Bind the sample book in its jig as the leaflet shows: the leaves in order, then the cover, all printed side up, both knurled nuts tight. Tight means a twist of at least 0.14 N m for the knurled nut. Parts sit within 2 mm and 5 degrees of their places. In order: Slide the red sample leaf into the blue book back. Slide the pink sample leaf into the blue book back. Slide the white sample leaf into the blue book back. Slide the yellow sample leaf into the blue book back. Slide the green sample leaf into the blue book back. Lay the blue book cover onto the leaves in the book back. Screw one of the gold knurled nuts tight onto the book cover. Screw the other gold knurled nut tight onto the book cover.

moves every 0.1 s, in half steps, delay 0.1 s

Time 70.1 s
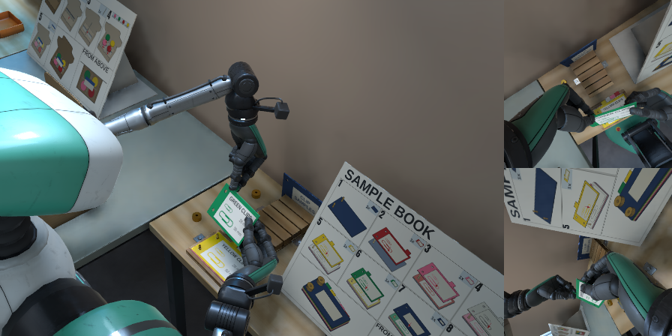C543 R505721441479473594570563533000t515538625i521553626m504553625r487550622l472551610e471726308 L497717464460570441443431456000t515460625i516448626m506455564r490458557l478459552e423683458

Rm500498499r500498499
Rt501514495i499490497m500497499
Rr501497499
Rm500498499r501498499
hold
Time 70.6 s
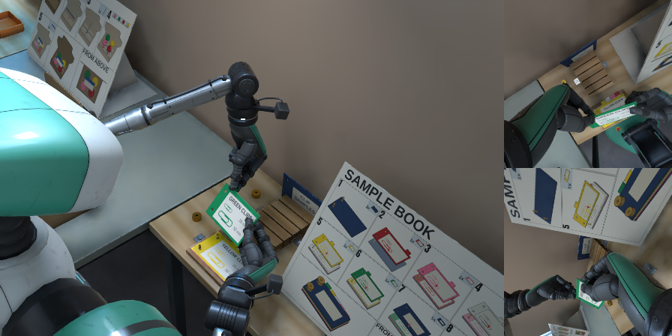C543 R505721441479473594570563533000t515539624i520552626m504551625r487549622l472549610e471726308 L497717464460570441443430456000t515460625i516448626m506455564r490458557l478459552e423683458

Lt502492498i501505499
Lt500497499i500502499
Lt500501500i500499500
Lt500502500i500499500
Lt500502500i500499500
Lt501502500i500498500
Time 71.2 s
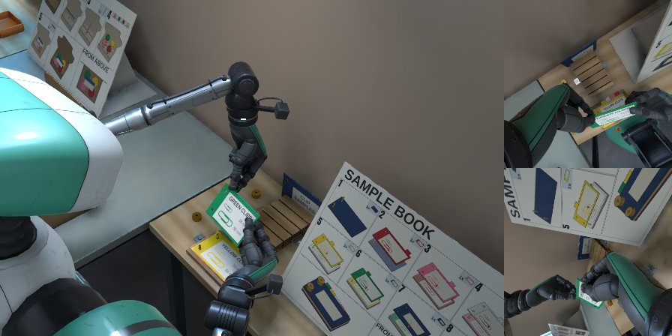C543 R505721441479473594570563533000t515539624i520552626m504551624r488549622l472549610e470726308 L497717464460570441443430456000t515462625i516446626m506455564r490458557l478459552e423683458

Lt500505500i499494500m500500502r500500501l500500501
Lt500506500i499493500m500501505r500500503l500500503
Lt500504500m500500504r500501504l500501503
Lm500501506l500500503
Lm500501505l501502503
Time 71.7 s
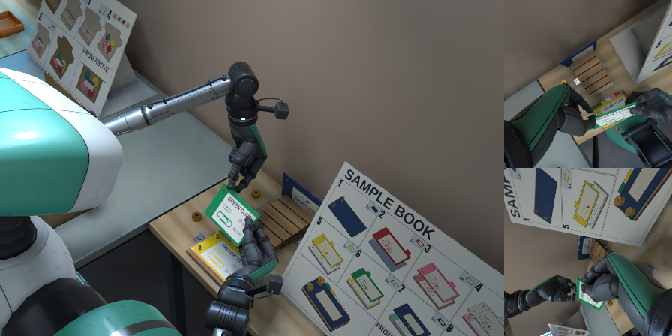C543 R505721441479473594570563533000t515539624i520552626m504551624r488549622l472549610e470726308 L497717464460570441443431456005t515468625i516439626m507455568r490459561l478459555e423683458

Lr500500502l501502503
L502496502m500500502l501501503
L510486514502498498500r500500502
R498500500498500500500 L521476523504498496500t500501499i500499499m500500501r500500502
R498504498494500504500 L533486527512498488500l500500501
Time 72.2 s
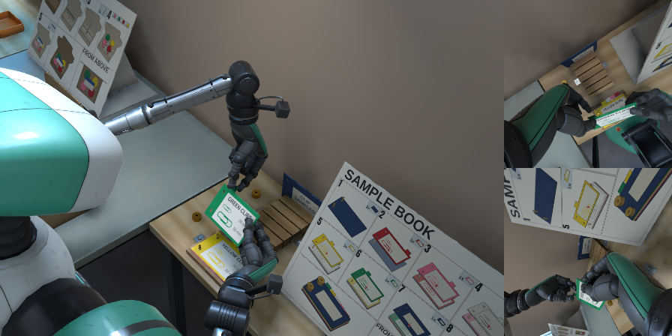C543 R505721441479474594570563533000t515539624i520552626m504551624r488549622l472549610e470726308 L498716466461571442443431455005t515468625i515439626m507456573r490459564l479461559e425681458

R498508494488500510500 L541502525521496479500i500499500r500500502
R496514492480502517500e498500498 L543516523525494473500r500501501
R494518490475502521500 L543518521527494473500
R494518490473502521500e510500504 L543520521527494473500
R496518492473500521500e524498505 L543520521527494473500
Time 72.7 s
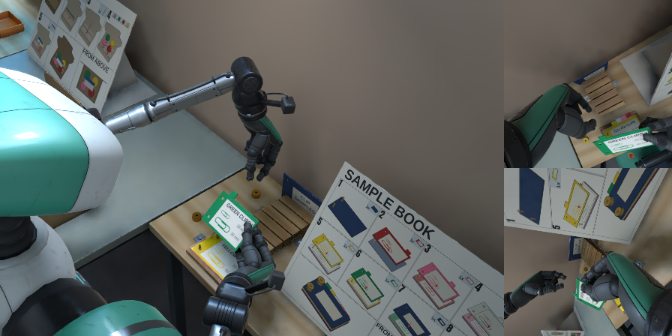C543 R504725439483486598562576522000t515539624i520552626m504551624r488549622l472549610e470726308 L510718473477587455434452442007t515469624i516438626m507457574r490460566l479461560e424683458

R498520492471500521500e524500511 L543520521527494471500
R496520492471500523500e518500515 L543520521527494471500e482518501
R494520490473502523500e526500515 L543522521527492471500
R494518492473502521500e536496515 L543520521527492473500
R496520492473500521500e535496521 L543522519527494473500
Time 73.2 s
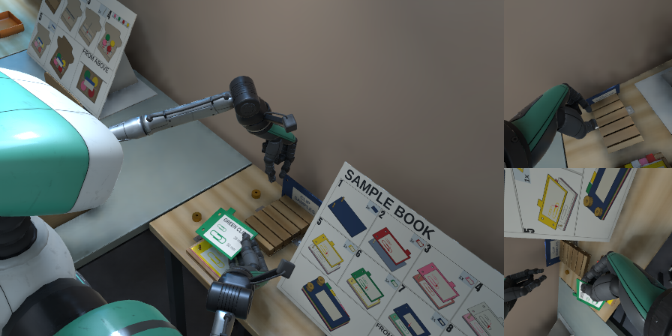C543 R503731437485505599547588503000t515539624i520552626m504551624r488549622l472549610e475726311 L520723479499597474430481431007t515469624i516438626m507457574r490460566l479461560e421686458

R496518492473500521500e521496525 L543518517525496473500
R496516494477500519500e511500526 L534518515521496477500
R496510496484500512500e507500520 L524512511515496482500
R498506498490500506500t500514495i500491497r500499500 L512508506510498490500
hold
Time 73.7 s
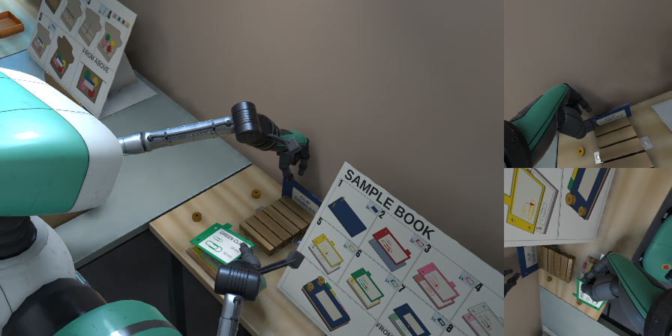C543 R502736435483524596532593483000t515539624i520552626m504551624r488549622l472549610e480726316 L531728484519598494432509428007t515469624i516438626m507457574r490460566l479461560e420691455

hold
hold
L500500500
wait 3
R502502498500500502500
R504506498500502506500t500513495i499492497r500497499
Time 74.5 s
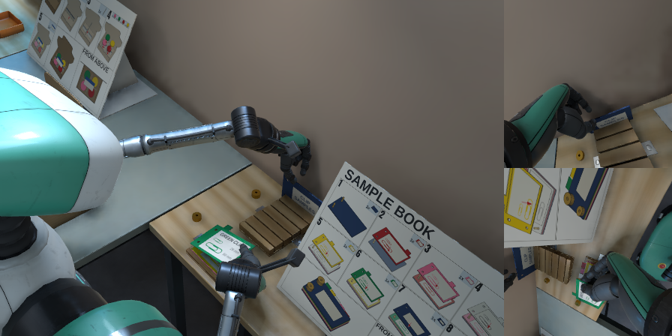C543 R502736435483525595532593482000t515539624i521551626m504551624r487550622l472549610e480726316 L531728484520598496432511428007t515469624i516438626m507457574r490460566l479461560e420691455

R506508498500502508500
R506506498500502508500
Ri499494498
R500502500
hold
